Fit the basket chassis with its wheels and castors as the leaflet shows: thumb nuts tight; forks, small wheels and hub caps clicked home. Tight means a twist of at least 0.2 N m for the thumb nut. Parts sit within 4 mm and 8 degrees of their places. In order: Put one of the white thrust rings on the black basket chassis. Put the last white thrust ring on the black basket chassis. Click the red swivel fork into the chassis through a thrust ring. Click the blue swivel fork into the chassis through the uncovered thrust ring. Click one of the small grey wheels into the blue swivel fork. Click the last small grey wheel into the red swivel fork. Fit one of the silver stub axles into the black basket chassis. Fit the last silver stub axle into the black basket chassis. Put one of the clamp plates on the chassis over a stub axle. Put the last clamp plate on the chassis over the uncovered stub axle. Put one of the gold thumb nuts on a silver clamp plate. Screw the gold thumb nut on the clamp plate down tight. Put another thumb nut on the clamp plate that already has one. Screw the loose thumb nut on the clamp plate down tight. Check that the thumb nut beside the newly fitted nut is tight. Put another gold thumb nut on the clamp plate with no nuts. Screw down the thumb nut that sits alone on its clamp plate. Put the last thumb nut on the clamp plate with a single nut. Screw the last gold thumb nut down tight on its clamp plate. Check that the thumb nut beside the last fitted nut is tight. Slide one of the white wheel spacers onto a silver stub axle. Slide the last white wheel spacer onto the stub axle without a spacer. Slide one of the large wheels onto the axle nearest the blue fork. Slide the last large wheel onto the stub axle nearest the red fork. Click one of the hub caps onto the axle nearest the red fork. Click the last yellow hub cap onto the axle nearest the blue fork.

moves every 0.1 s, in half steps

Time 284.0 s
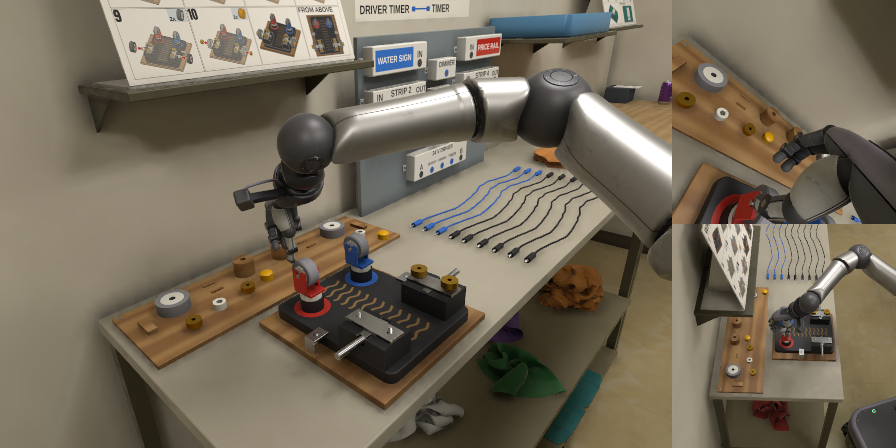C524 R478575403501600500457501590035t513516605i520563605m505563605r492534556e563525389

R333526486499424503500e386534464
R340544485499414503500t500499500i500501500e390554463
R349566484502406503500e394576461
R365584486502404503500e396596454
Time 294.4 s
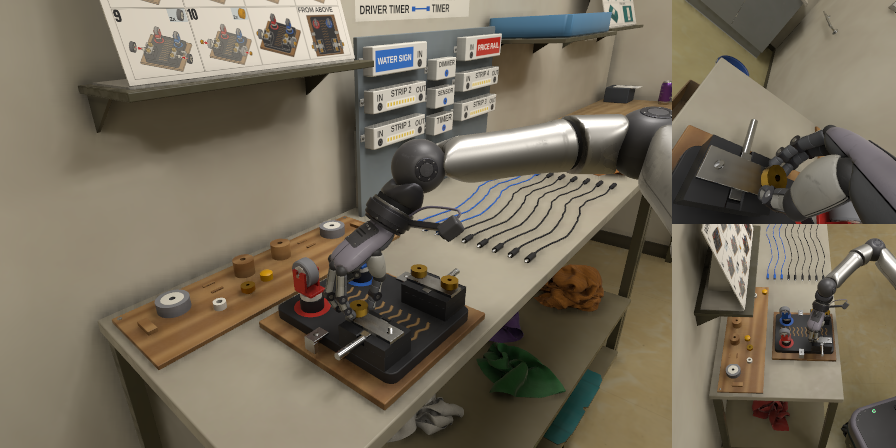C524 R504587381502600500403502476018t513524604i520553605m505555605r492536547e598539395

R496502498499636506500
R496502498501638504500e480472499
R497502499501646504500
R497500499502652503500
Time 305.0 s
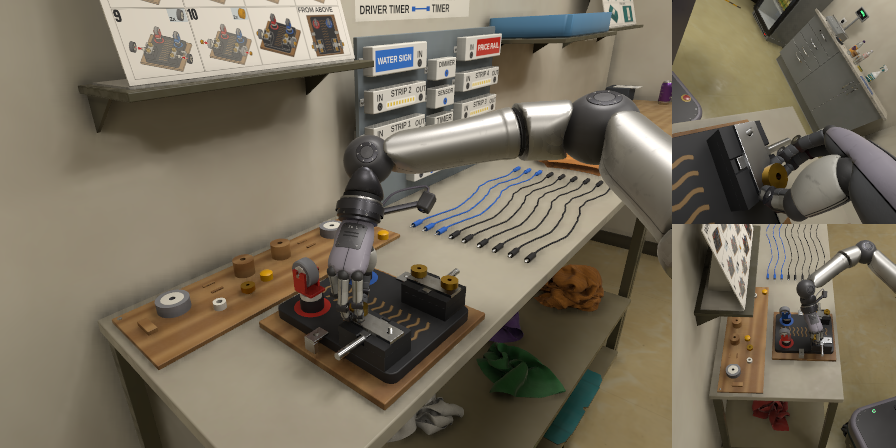C524 R504587381501600502454502411019t513524604i520555605m505555605r492534550e582533395

R501498497497650502500t501511497r500500498
R498498497498644504500
R498496497499638506500e569544494
R497496495499636506500i499492498r500501499
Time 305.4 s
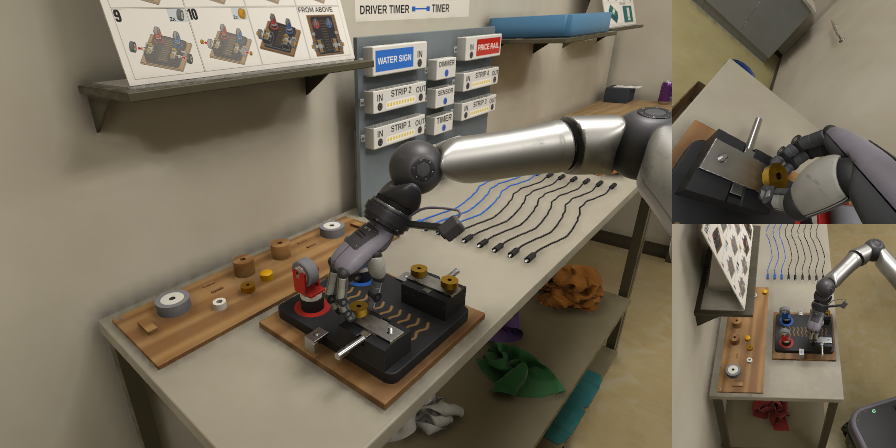C524 R504587381502600501405502469019t513524604i520556605m505555605r492534549e597539395

R497496495499636506500e519522499
R498496497501636504500
R496496498501642504500
R497496499502648503500t501511497r500501499
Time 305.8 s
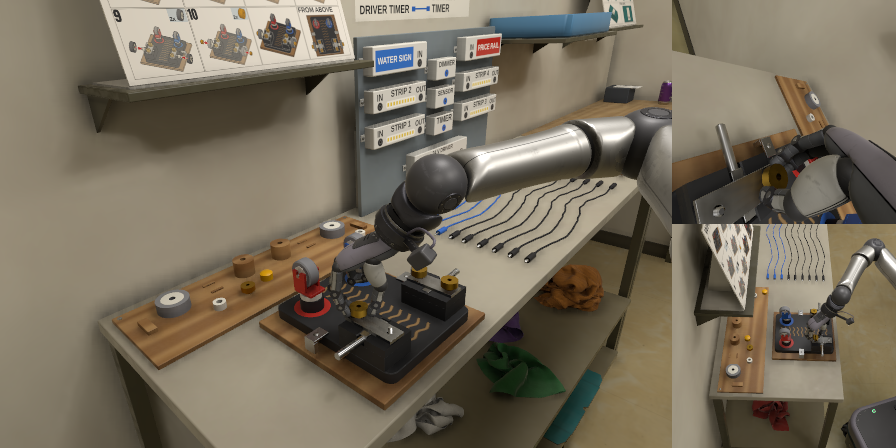C524 R504587381502600499409502541019t512524604i520555605m505555605r492535548e598539395

R496496498502652503500
R497496499504654502500
R497496499504656502500
R499496498504650502500
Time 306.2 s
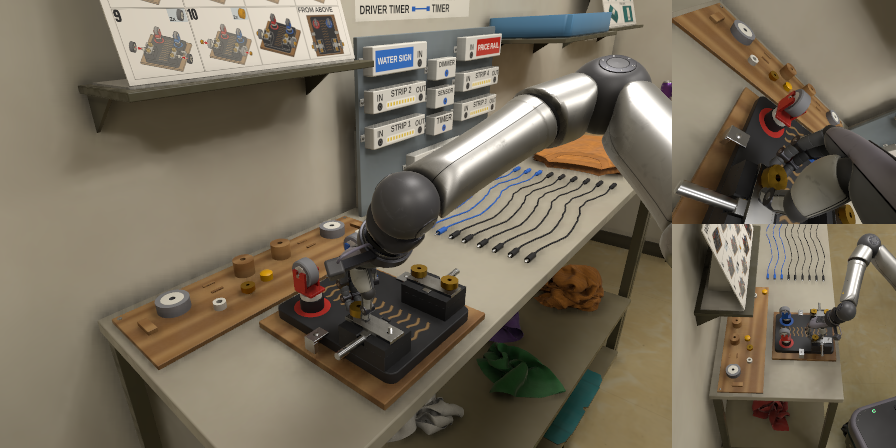C524 R504587381501600498468502595019t512523604i520554605m505554605r492536547e580522391

R498496497504614502500i499495499m500494498
R499496496504568502500t502514496
hold
hold
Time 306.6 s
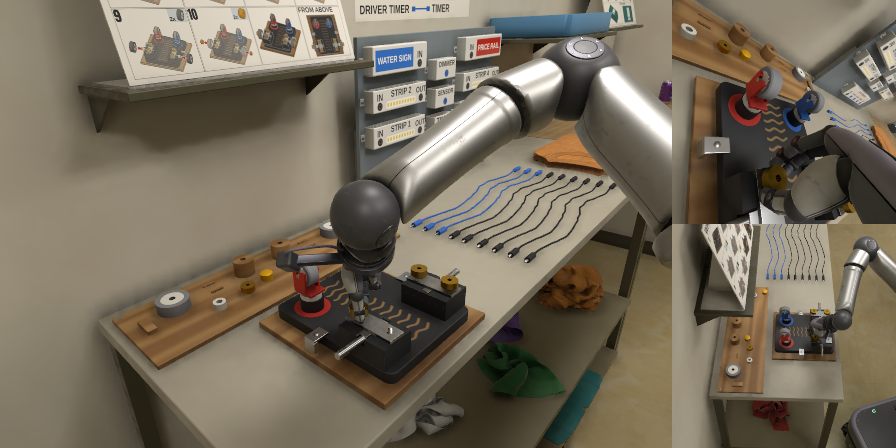C524 R504587381500600500507500600019t511523604i520554605m505555605r492536547e567517386

hold
hold
Rt503510498i499496499m500495498
Rt501504499i500498499m500498499
R499498498t500499500i500501500m500501500
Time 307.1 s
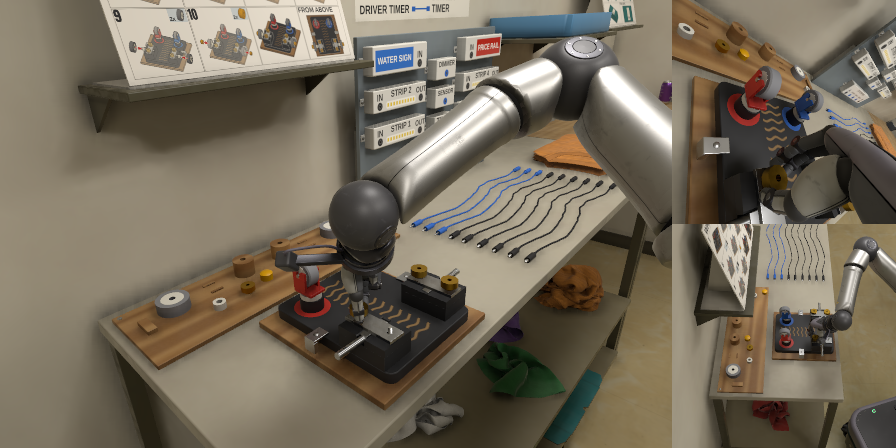C524 R504587381500600500508500600021t511522604i520555605m505556606r492536547e567517386

Rt500498500i500502500m500502500
Rt500497500i500503500m500503500
Rt500496500i500504500m500504500
Rt500497500i500504500r500500501
Rt501499500r500499504
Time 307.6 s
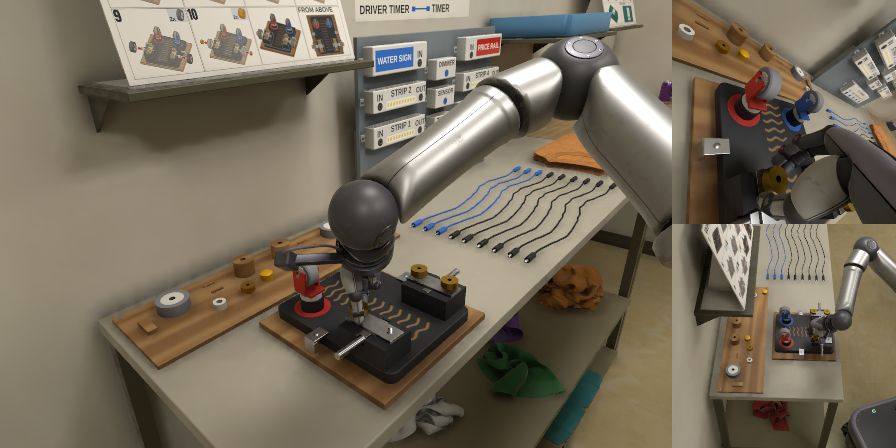C524 R504587381500600500508500600029t511519604i520559605m505560606r492536547e567517386

R501498497500496500500
R501498497500458500500r500499505
R502498499500414500500t501500500r500499504e577528528
R502498499500376500500r500499504
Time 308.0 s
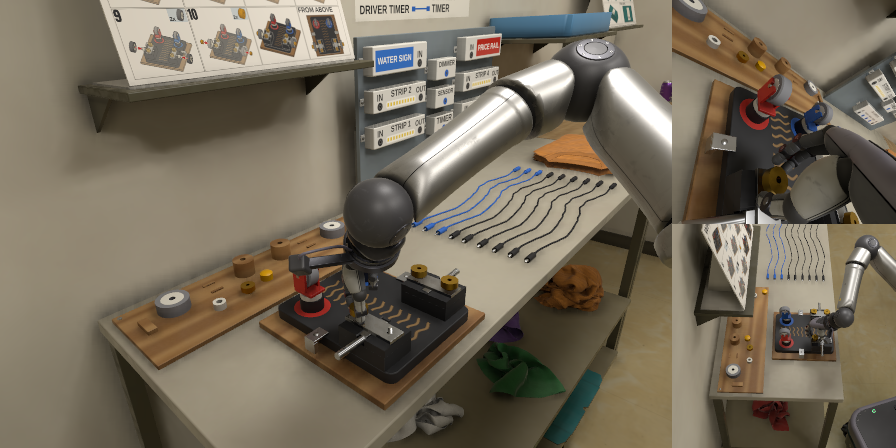C524 R504587381500600499491501600029t512519604i520560605m505560606r492534553e571518388

R503498498500356500500
R501498497501348502500
R499498496503346501500e627616527
R498498494504350502500
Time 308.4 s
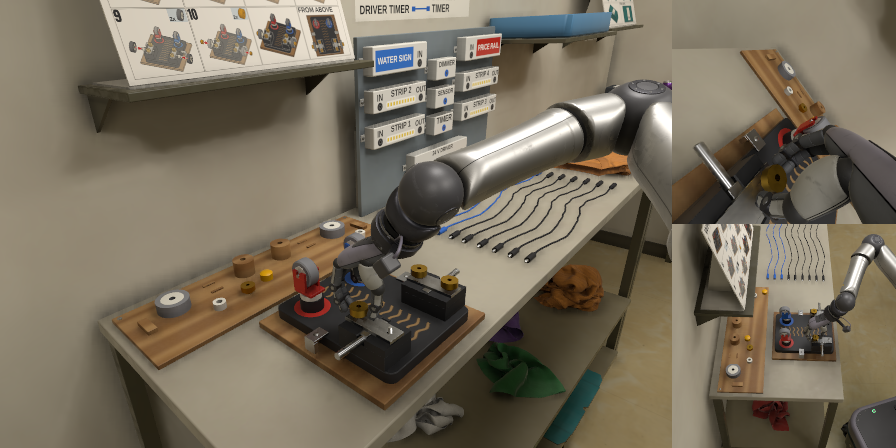C524 R504587381501600498423502564029t512519604i520560605m505560606r492534555e592530394

R498500497502356503500
R499498498501360504500
R498498501501364504500
R498496501501364504500
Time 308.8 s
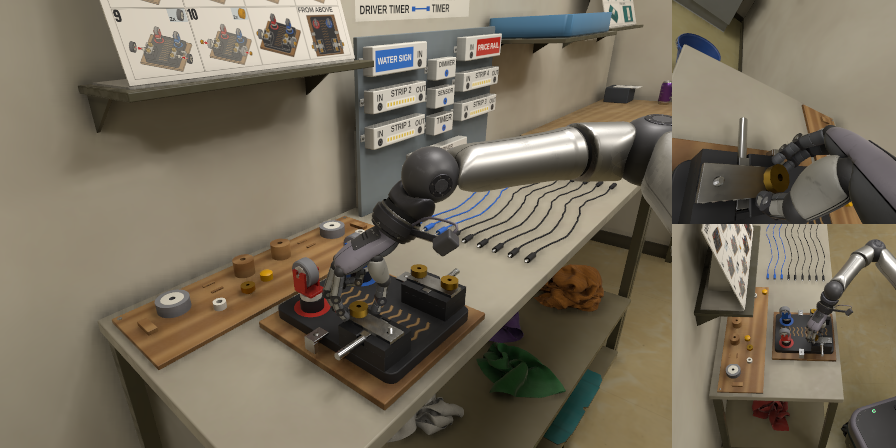C524 R504588381502600499401502484029t512519604i520560605m505560606r492534555e600541395

R497496502501360504500
R497496499501356504500
R495496496498350504500
R494496495496346505500
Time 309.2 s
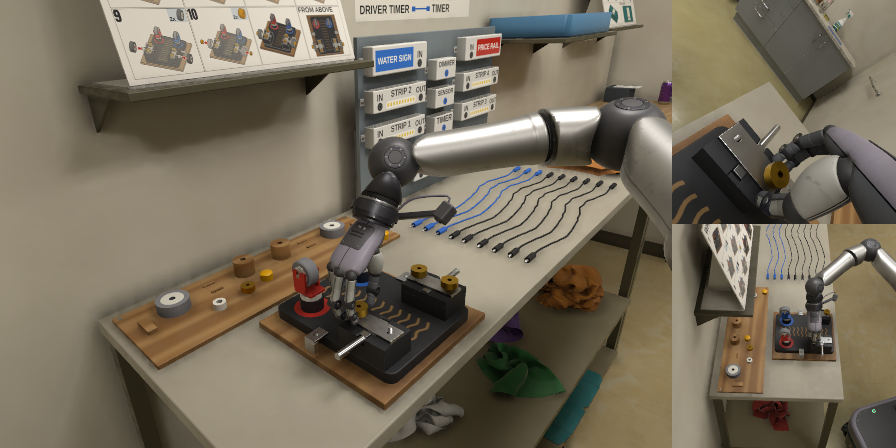C524 R505588382502600502440503420029t512519604i520560605m505560606r492534555e591536395

R494496495495344503500e369476492
R495496493495342503500e366484485
R497496492497342502500e369492478
R498496494497344499500t500505500i500494500m500494500
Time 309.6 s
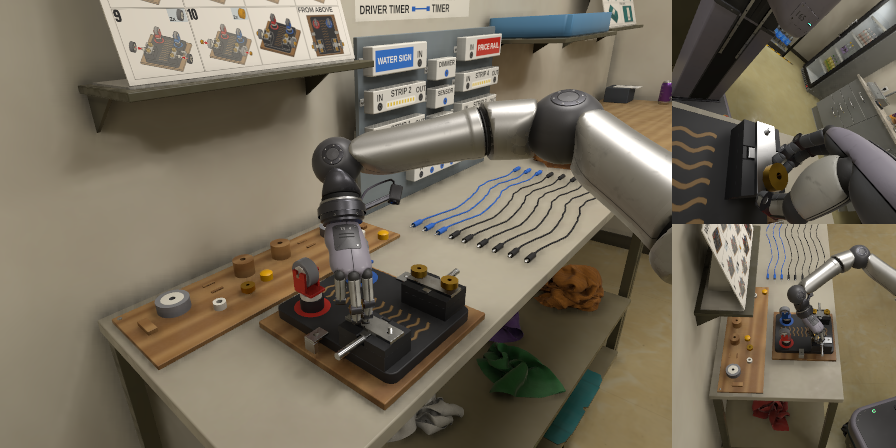C524 R504587381500600501520501402029t512519604i520560605m505560606r492534555e570532393

R498498494499344498500
R499498496499358498500i500494500m500494500
R501498497499400498500t500504500i500499499m500499499
R502498499500458500500t500502500i500497499m500498499
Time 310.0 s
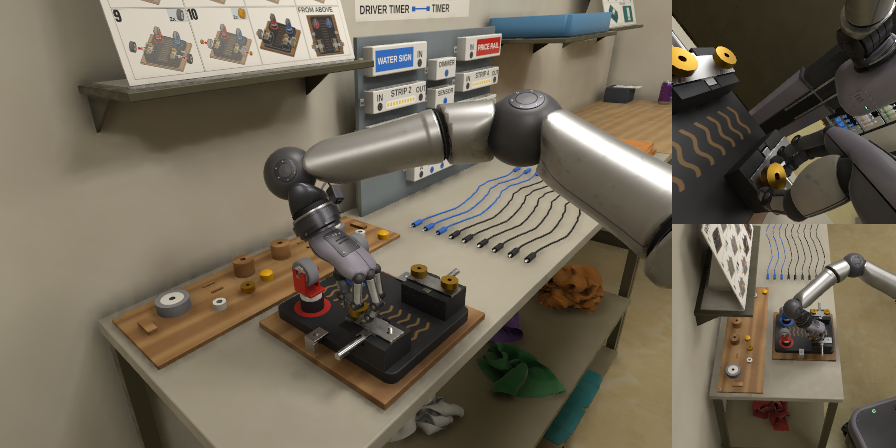C524 R504587381500600500578500437021t513523605i520557606m505556606r492534555e556531388

R502498499500532500500t500507498i499495498m500496498r500500499
R502498499500592500500t501511497i499492499m500493498r500500497
R502498499500630500500t501512496i499493498
R500498500500648500500m500493498e603512534
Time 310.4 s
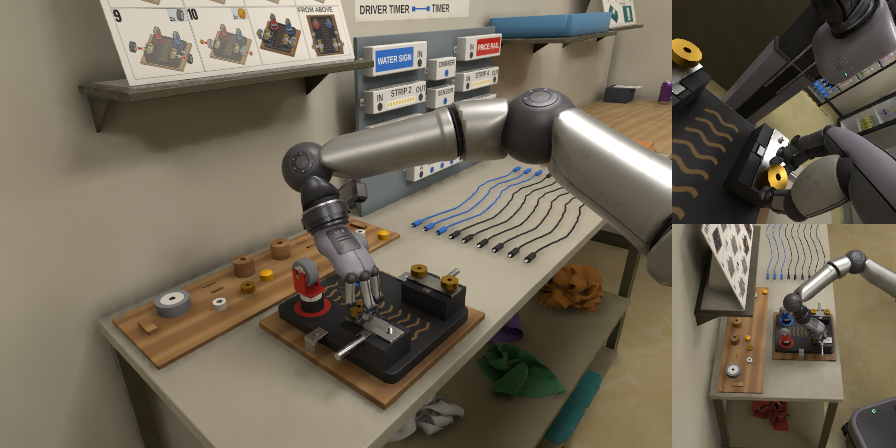C524 R504587381499600500544501410019t511524604i520555605m505555605r492534553e561531390

R499498498500654500500t502511497r500500498
R499498498497656499500r500500498
R499498498498656501500r500500498
R501498497497656502500
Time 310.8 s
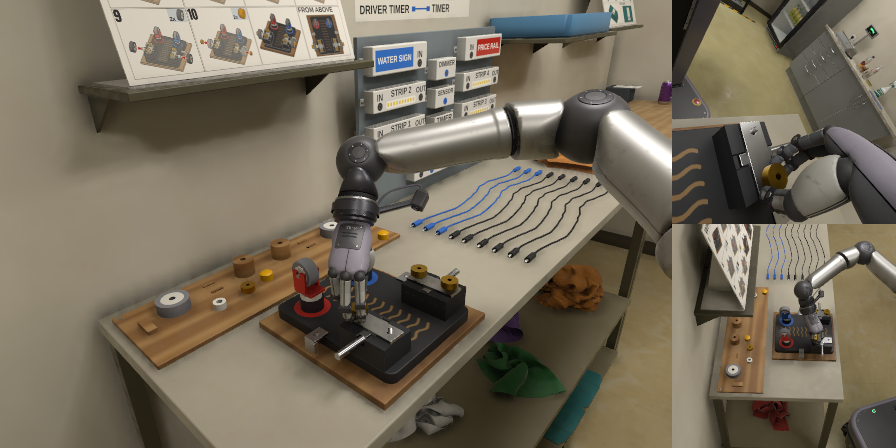C524 R504587381501600502463502407018t512524604i521555605m505555605r492534550e579533395

R501498497497652502500r500500498e625542502
R501498497497648502500
R498498497498642504500
R497496495499638506500t502509497i498492498m500493497r500501499e557540495
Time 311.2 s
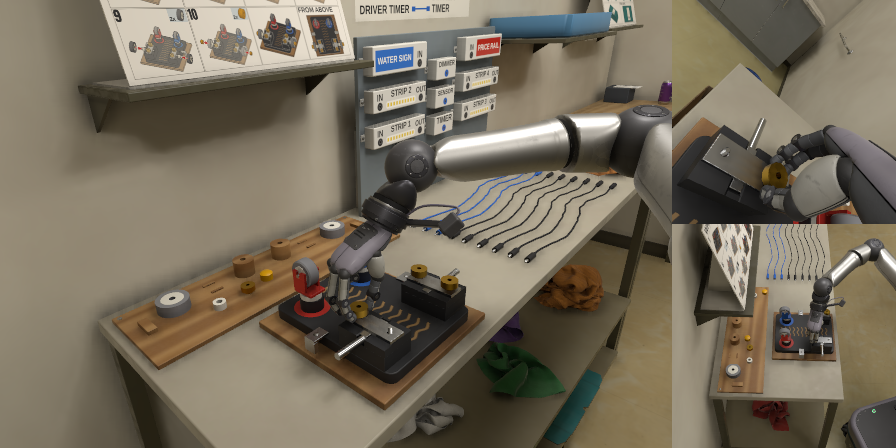C524 R504587381502600501408502461018t512525604i521556605m505555606r492534549e596538395

R497496495499636506500
R497496495501636504500
R498496497501638504500i499493499r500501499
R498496497502644503500e441424494
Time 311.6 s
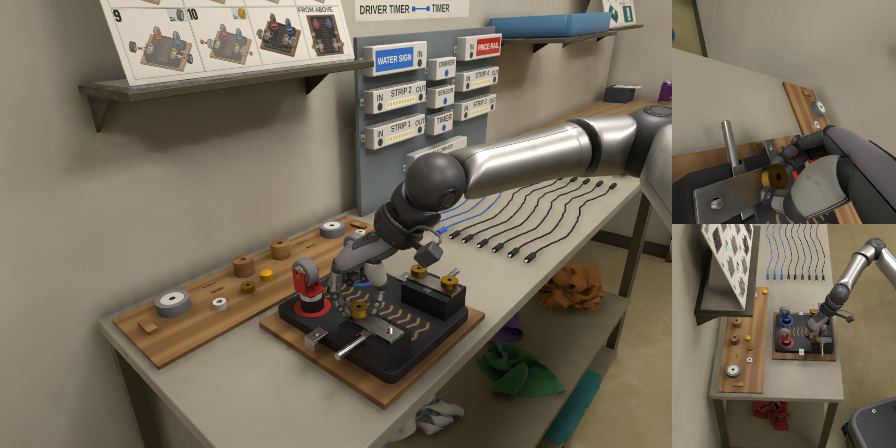C524 R504588381502600499403502523018t512524604i520555605m504554605r492535548e599538395

R498496497502650503500
R496496498503654505500
R496496498505656504500
R496496498504656502500t503511497r500501499e356422455
